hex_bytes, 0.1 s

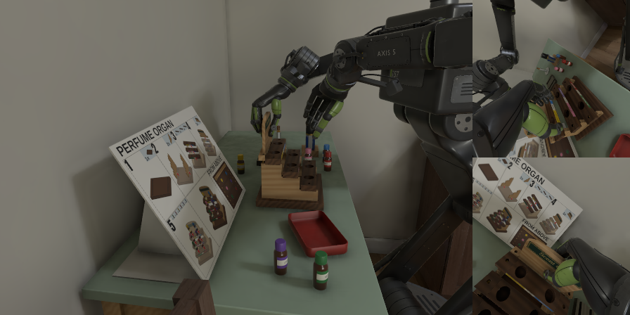R 76 220 886, -4 99 -10, -100 -3 4, 4, tips 16 35 125, 21 55 126, 4 54 125, -13 50 122, -28 51 109. L 197 194 781, -40 90 15, -28 4 -96, 53, tips 15 -13 125, 21 -81 126, 4 -80 125, -12 -81 122, -27 -83 109. Base. Camera 1185, -1 31 95, 100 4 0

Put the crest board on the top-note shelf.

7FD80A820800800800FFF800800800800800800800800800800800800800800800800800800800800800742800800800800800800800800800800800800800800800800800800
